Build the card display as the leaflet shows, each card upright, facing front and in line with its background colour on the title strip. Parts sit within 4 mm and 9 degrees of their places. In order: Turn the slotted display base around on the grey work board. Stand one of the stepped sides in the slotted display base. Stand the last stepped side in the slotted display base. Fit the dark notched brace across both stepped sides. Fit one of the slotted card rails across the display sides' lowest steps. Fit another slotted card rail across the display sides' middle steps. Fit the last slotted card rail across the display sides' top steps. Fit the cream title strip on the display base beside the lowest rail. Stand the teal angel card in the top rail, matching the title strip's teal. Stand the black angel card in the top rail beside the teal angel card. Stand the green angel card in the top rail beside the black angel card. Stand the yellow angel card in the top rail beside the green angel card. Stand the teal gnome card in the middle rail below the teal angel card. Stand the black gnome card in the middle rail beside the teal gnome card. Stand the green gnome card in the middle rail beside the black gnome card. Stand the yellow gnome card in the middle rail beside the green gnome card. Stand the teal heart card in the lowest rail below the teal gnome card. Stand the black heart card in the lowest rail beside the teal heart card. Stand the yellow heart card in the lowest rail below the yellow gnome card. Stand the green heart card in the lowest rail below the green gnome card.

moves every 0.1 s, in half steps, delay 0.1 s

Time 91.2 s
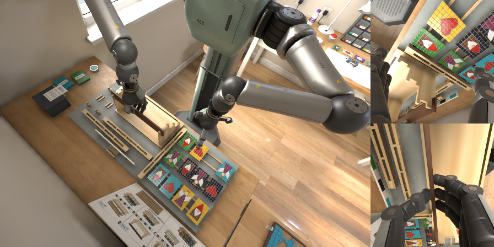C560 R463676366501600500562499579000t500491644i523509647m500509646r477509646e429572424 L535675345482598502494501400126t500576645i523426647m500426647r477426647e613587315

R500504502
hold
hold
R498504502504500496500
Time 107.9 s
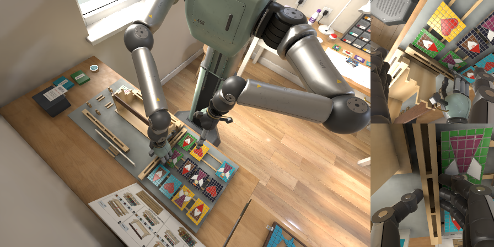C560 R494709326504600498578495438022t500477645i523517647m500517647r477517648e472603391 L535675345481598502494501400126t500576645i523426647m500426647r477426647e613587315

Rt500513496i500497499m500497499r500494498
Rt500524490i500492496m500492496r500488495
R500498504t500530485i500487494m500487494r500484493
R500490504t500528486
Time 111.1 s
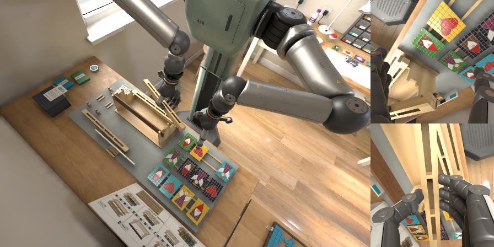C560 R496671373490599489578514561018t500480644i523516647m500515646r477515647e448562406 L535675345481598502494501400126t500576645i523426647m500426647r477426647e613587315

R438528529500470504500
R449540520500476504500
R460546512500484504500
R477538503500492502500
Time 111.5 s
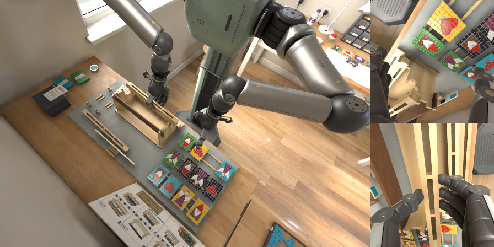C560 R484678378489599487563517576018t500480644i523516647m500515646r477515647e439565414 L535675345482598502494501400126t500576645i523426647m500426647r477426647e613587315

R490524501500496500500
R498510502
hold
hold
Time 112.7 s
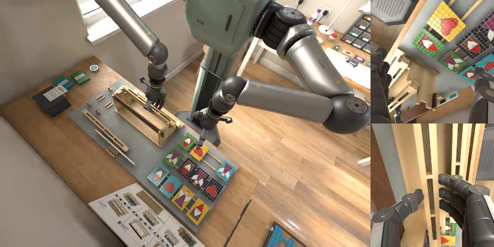C560 R482685378490599490560514579018t500480644i523516647m500515646r477515647e438570414 L535675345482598502494501400126t500576645i523426647m500426647r477426647e613587315

R500506502
hold
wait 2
R502500504
R502502504i500484493
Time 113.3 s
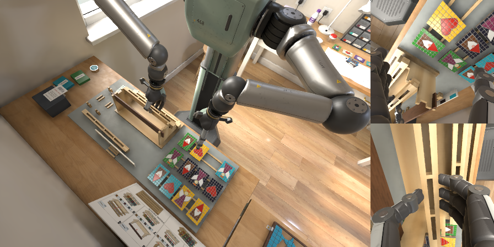C560 R482687378490599490560514579018t500480644i523516647m500515646r477515647e438572413 L535675345482598502494501400126t500576645i523426647m500426647r477426647e613587315

R502502504
R502502504500500498500
R502502504505500494500
R498504502509500493500
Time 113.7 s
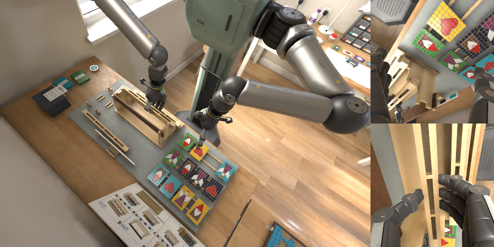C560 R482687378490599490560513579018t500480644i523515646m500515646r477515647e437573413 L535675345481598502494501400126t500576645i523426647m500426647r477426647e613587315

R496506500517500488500
R496506498522500484500
R496504498513500489500
R498500500504500496500
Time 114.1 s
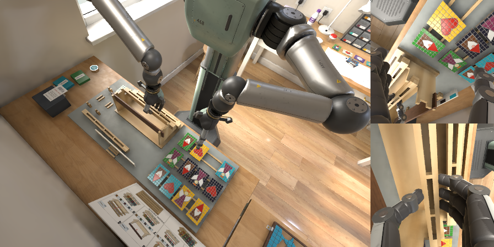C560 R482689378499600502561499580018t500480644i523515646m500515646r477515647e436574414 L535675345482598502494501400126t500576645i523426647m500426647r477426647e613587315

hold
hold
R500502502500500498500t500520492i500488495m500489495r500488495
R500504502503500494500t500507498i500496499m500496499r500496499
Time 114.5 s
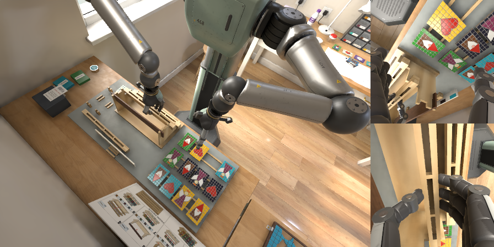C560 R481689377501600504561496579018t500480644i523515646m500515646r477515647e436575415 L535675345481598502494501400126t500576645i523426647m500426647r477426647e613587315

Rt500499500i500501500m500501500r500501500
hold
R500498502i500501500m500501500r500501500
R500496502t500499500
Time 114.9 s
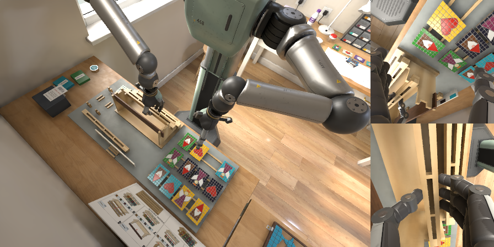C560 R481690377503600506560493579022t500477645i523517647m500517647r477517647e435576415 L535675345482598502494501400126t500576645i523426647m500426647r477426647e613587315

R500486504t500498500i500503500m500503500r500503500
R498474504t500496500i500504500m500504500r500504500
R488456501r500503500
R474440497t500498500i500504500m500504500r500504500
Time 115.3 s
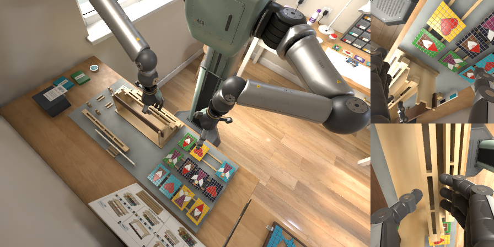C560 R481686377503600506560494579027t500475645i523520647m500520647r477520647e435574416 L535675345482598502494501400126t500576645i523426647m500426647r477426647e613587315

R453434493
R435434490500502500500t500501500e483452540
R417446486e483460540
R407464485498502500500e484474538
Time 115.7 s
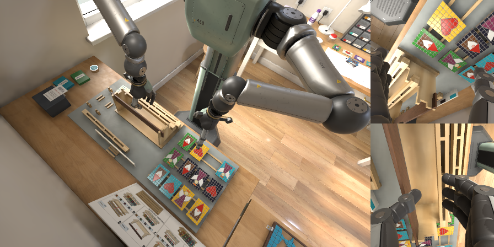C560 R469672375503600505561494579031t500474645i523523647m500523647r477523647e432564424 L535675345481598502494501400126t500576645i523426647m500426647r477426647e613587315

R403484483e487492527
R399500482500502502500
R403520483500502502500
R411538484498502502500e486546502
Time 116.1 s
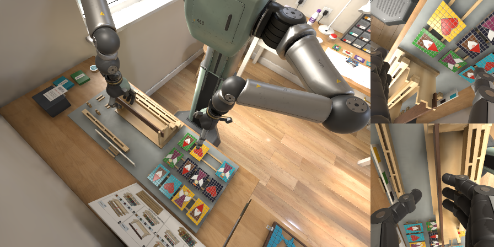C560 R447670371503600504562494578031t500475645i523523647m500523647r477523647e428561430 L535675345482598502494501400126t500576645i523426647m500426647r477426647e613587315

R419558487e486560496
R425572489e493560487
R431576488498500502500e498566484
R435578488e502568480
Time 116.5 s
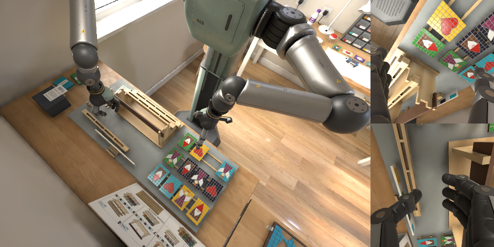C560 R430683367504600504563495578031t500475645i523523647m500523647r477523647e426572430 L535675345482598502494501400126t500576645i523426647m500426647r477426647e613587315

R437576489498502502500e511566475
R441568487e513570475
R457552493
R472534497
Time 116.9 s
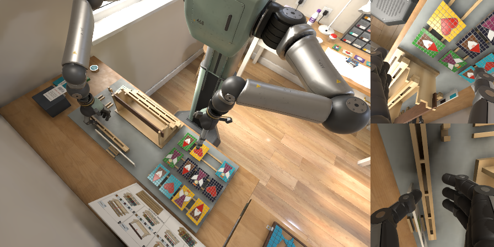C560 R416699364503600503563495577031t500475645i523523647m500523647r477523647e427587426 L535675345482598502494501400126t500576645i523426647m500426647r477426647e613587315

R488514499498500502500
hold
hold
hold
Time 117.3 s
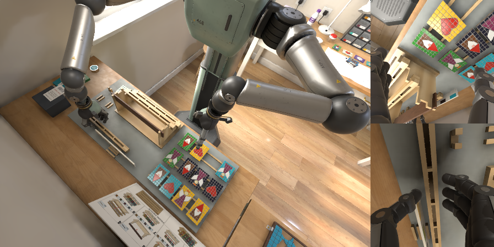C560 R413702364503600502563496577031t500475645i523523647m500523647r477523647e428591424 L535675345482598502494501400126t500576645i523426647m500426647r477426647e613587315

hold
R502498500
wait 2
R502498502
hold
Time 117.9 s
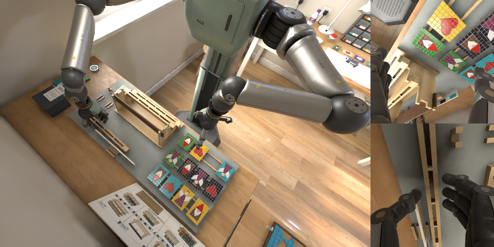C560 R413702364503600502563497577031t500475645i523523647m500523647r477523647e428591424 L535675345482598502494501400126t500576645i523426647m500426647r477426647e613587315

hold
R502506502
R502514502
R502522504
R502528504
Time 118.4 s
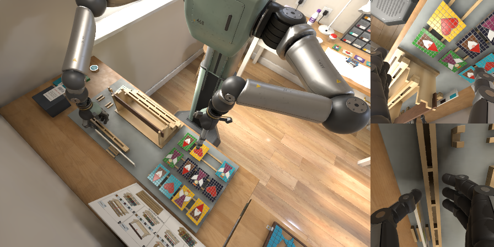C560 R413705363503600502563496577031t500475645i523523647m500523647r477523647e429592423 L535675345482598502494501400126t500576645i523426647m500426647r477426647e613587315

R502526502
R502516502t500501501i500497500m500498500r500497500
R502510504t500504501i500494500m500494500r500494500
R500506504t500505500
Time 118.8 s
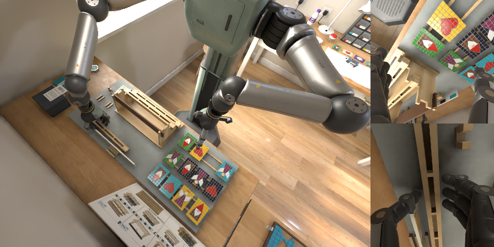C560 R414710364503600502563496577030t500475645i523522647m500522647r477522647e430596422 L535675345482598502494501400126t500576645i523426647m500426647r477426647e613587315

Rt500506500i500494500m500494500r500494500
R502498502t500506500i500494500m500494500r500497500
Rt500502499i500499499m500499499r500498499
Rt500512495i500494497m500494497r500493497
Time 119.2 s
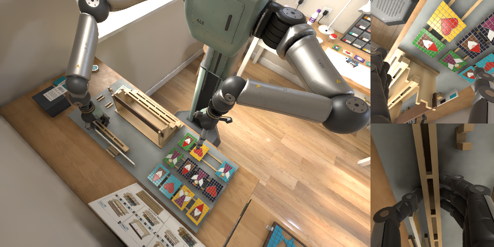C560 R413710364503600502563496577021t500479646i523517648m500517647r477518648e430596422 L535675345482598502494501400126t500576645i523426647m500426647r477426647e613587315

Rt500522490i500489495m500489495r500488495
Rt500528486i500485494m500485494r500484494
R502496502
R500488502
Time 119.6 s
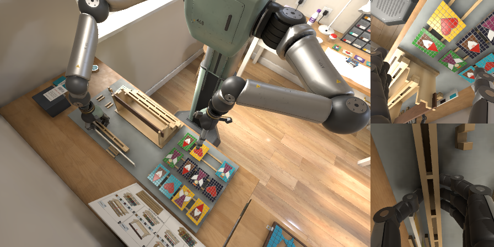C560 R413711364503600502563496577018t500481644i523516646m500517646r477516647e430596422 L535675345482598502494501400126t500576645i523426647m500426647r477426647e613587315

R502476502
R507460505r500484494
R515444508498500500500
R531430514496500502500
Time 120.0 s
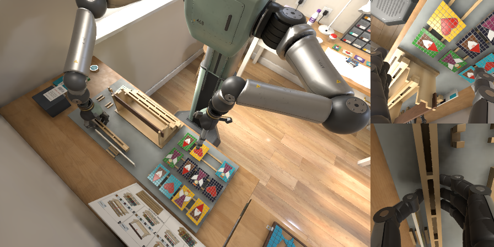C560 R414704364502600502563497577018t500481644i523516646m500517646r477517647e429593424 L535675345482598502494501400126t500576645i523426647m500426647r477426647e613587315

R546426521496500504500
R560422525494498503500
R567418526494498503500
R567420526495500506500
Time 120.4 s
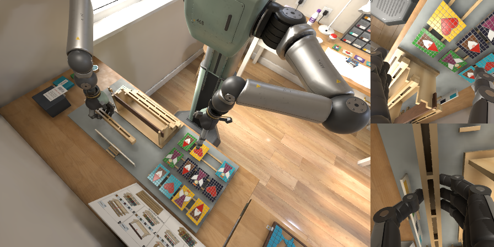C560 R425688368499600498563502578018t500481644i523516646m500517646r477517647e423582434 L535675345482598502494501400126t500576645i523426647m500426647r477426647e614587315

R569422526493500505500e495452526
R575432527494498503500
R581442529493498505500
R587460532493498505500
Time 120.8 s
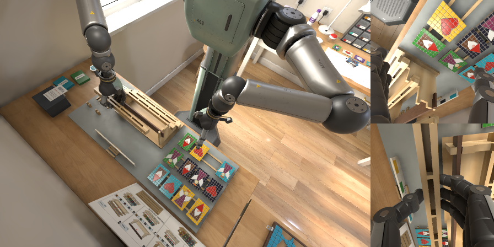C560 R441672373495600492562509578018t500481644i523516646m500517646r477517647e420572441 L535675345482598502494501400126t500576645i523426647m500426647r477426647e613587315

R589476532491498505500
R575496527493498505500
R556506519494500503500
R529514507
